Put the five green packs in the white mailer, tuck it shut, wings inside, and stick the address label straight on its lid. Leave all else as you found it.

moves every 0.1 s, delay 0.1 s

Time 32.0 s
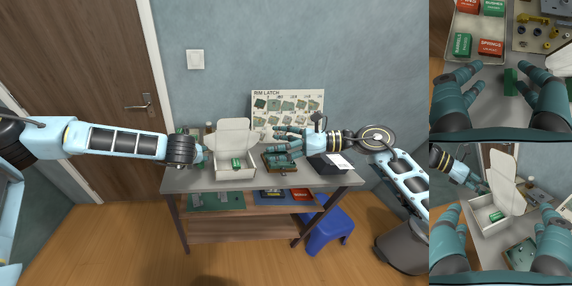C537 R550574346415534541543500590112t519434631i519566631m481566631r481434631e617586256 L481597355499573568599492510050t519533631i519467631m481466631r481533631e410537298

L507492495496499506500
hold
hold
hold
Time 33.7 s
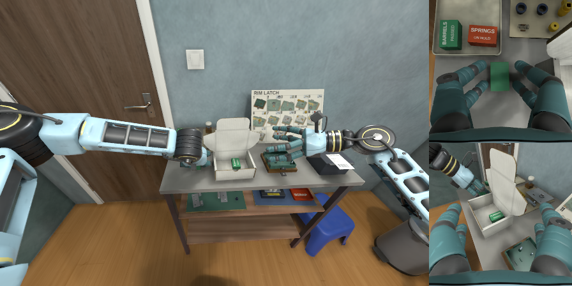C537 R550574346415534541543500590112t519434631i519566631m481566631r481434631e616586256 L484603354497582558600500505040t519528631i519472631m481472631r481528631e415537300

Lt500496500i500505500m500505500r500496500
Lt500496500i500505500m500505500r500496500
Lt500499500i500502500m500502500r500499500
Lt500497499i500506498m500507498r500494499
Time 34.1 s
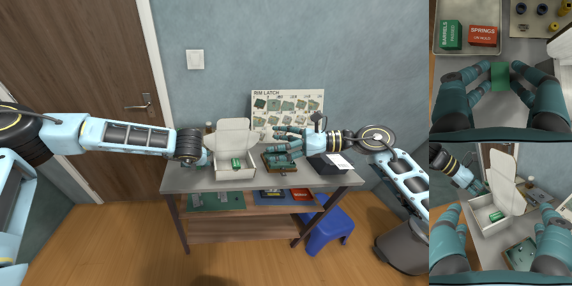C537 R550574346415534541543500590112t519434631i519566631m481566631r481434631e616586256 L484603354497582558600500505029t519523631i519478631m481477631r481524631e415537300

Lt500494498i500510496m500511496r500489497
Lt500493498i500512496m500513496r500487496
hold
hold
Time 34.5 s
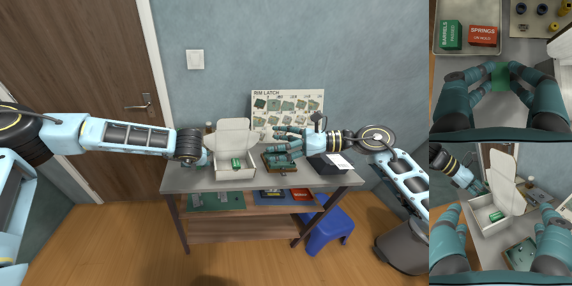C537 R550574346415534541543500590112t519434631i519566631m481566631r481434631e616586256 L484603354497582558600500505014t519517629i519487628m481479630r481522630e415537300

L498498499i500501500r500489497
L496489499t500505503i500490504m500500501r500498501
L494479497i500489504
L498469491499500502500t500504502
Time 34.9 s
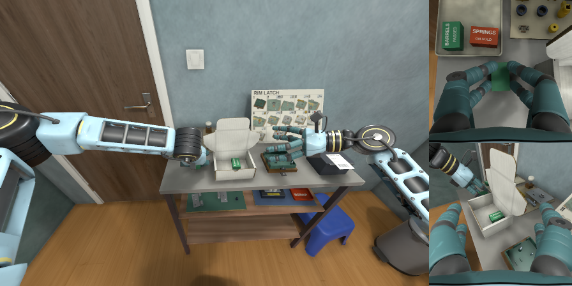C537 R550574346415534541543500590112t519434631i519566631m481566631r481434631e616586256 L483601354497582558600500505016t519518630i519486629m481478631r481523631e414537300

L506465482497499504500m500502500r500497500
L518465473495499506500m500503500r500496500
L530468469493498508500m500504499r500496499e537474503
L542474473492498510500e554477508
